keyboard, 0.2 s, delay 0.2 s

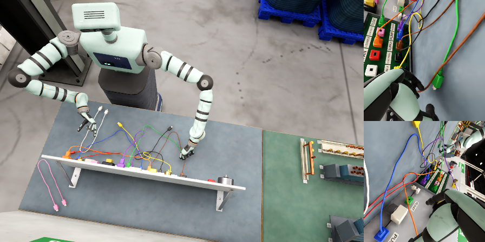R -487 1156 349, -28 34 -90, 95 0 -30, 61, tips 13 -11 103, 13 89 104, 5 36 62. L 114 1268 231, 25 87 -42, 85 1 52, 19, tips 14 -17 91, 14 -61 91, 5 -36 62. Base. Camera 1290, 6 93 35, 100 -6 0

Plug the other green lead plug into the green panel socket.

L> a10 f6 w5
